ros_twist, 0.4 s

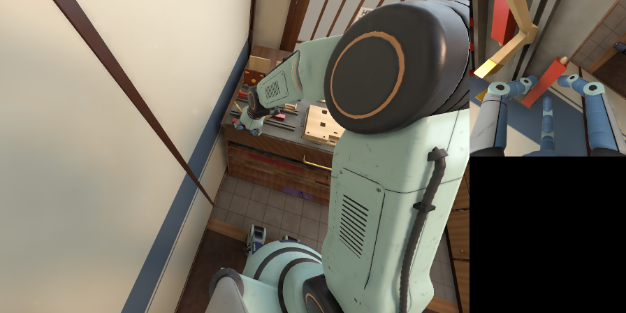R 451 300 31, 23 18 -96, -97 1 -23, 39, tips 0 -27 147, 24 13 147, -24 13 146. Base. Camera 30 228 641, 40 12 -91, 30 -95 0

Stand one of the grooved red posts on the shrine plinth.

twist: {linear: {x: 0.002, y: 0.000, z: -0.001}, angular: {x: 0.01, y: 0.15, z: 0.00}}
gripper: {position: 0.039}
thumb: {thumb_x: 0.000, thumb_y: 0.000, thumb_z: 0.000}
index: {index_x: 0.000, index_y: 0.000, index_z: 0.000}
middle: {middle_x: 0.000, middle_y: 0.000, middle_z: 0.000}
cmd_vel: {linear: {x: 0.000, y: 0.000}, angular: {z: 0.000}}
